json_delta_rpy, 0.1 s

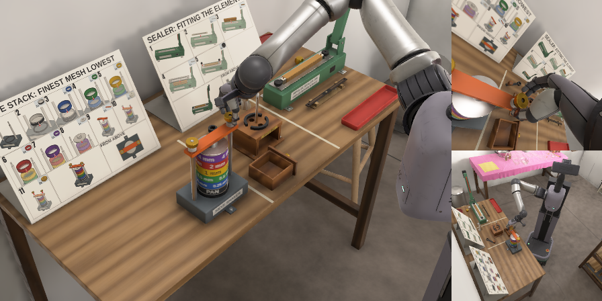R 478 -284 237, -1 0 -100, 50 -87 0, 37, tips 13 15 104, 20 64 105, 5 64 105, -8 34 55. Base. Camera 395 790 1054, 6 -75 -65, -100 -9 1

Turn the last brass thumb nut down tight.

{"arm": {"position": {"x": -0.5, "y": 0.4, "z": 0.3}, "rotation": {"roll": 0.1, "pitch": -0.1, "yaw": 9.6}, "grip": 0.39, "thumb": {"thumb_x": 0.0, "thumb_y": 2.4, "thumb_z": 0.0}, "index": {"index_x": 0.0, "index_y": -2.6, "index_z": 1.0}, "middle": {"middle_x": 0.0, "middle_y": -2.5, "middle_z": 0.0}}}
